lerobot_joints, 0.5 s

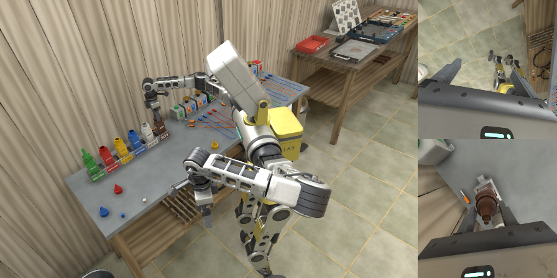R joints 81 66 -77 64 85 -94 160, 472 -520 159, -1 0 -100, -29 96 0, 50. L joints 3 122 22 118 130 -94 35, 303 317 361, 0 0 -100, 0 -100 0, 110. Torso joints 476. Base. Camera 316 844 1095, -7 -75 -65, -98 17 -9
{"right_j1.pos": 81.4, "right_j2.pos": 66.2, "right_j3.pos": -76.7, "right_j4.pos": 63.9, "right_j5.pos": 84.5, "right_j6.pos": -93.7, "right_j7.pos": 160.2, "right_grip.pos": 45, "left_j1.pos": 2.9, "left_j2.pos": 122.4, "left_j3.pos": 22.2, "left_j4.pos": 118.0, "left_j5.pos": 130.2, "left_j6.pos": -94.0, "left_j7.pos": 35.2, "left_grip.pos": 100, "t1.pos": 475.9, "forward.pos": 0.0, "left.pos": 0.0, "turn_left.pos": 0.0}

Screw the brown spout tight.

{"right_j1.pos": 80.4, "right_j2.pos": 66.4, "right_j3.pos": -75.2, "right_j4.pos": 64.5, "right_j5.pos": 83.8, "right_j6.pos": -93.8, "right_j7.pos": 116.2, "right_grip.pos": 45, "left_j1.pos": 2.9, "left_j2.pos": 122.4, "left_j3.pos": 22.2, "left_j4.pos": 118.0, "left_j5.pos": 130.2, "left_j6.pos": -94.0, "left_j7.pos": 35.2, "left_grip.pos": 100, "t1.pos": 475.8, "forward.pos": 0.0, "left.pos": 0.0, "turn_left.pos": 0.0}
